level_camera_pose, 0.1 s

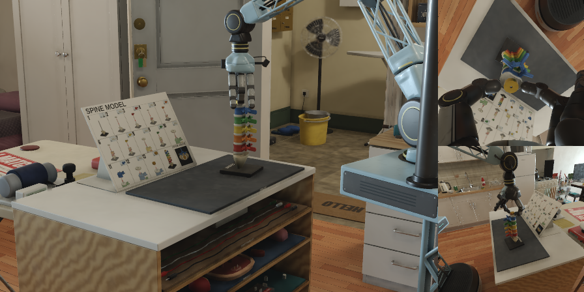R 72 379 2185, 0 100 -1, 4 -1 -100, 35, tips 0 -30 158, 30 124 157, 0 28 160, -30 125 157. Base. Camera 638, 0 24 97, 100 0 0
R518595796500600499504499400035t500500500i500500500m500500500r500500500 B500500500

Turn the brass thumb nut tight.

R518595796501600498540498409032t500502500m500498500
